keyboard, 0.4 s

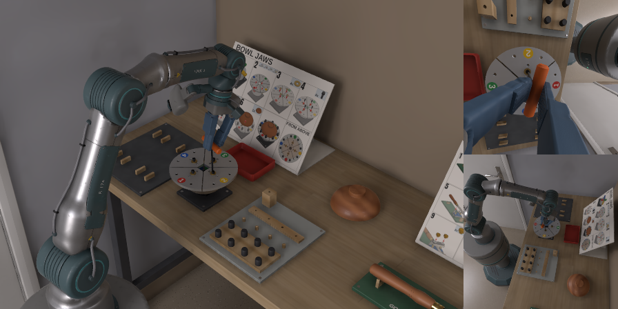R -70 1004 1433, -20 97 -13, -82 -24 -52, 16. Base. Camera 1202, 0 59 81, 100 1 0

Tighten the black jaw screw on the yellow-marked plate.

> a2 w6 e48 x16
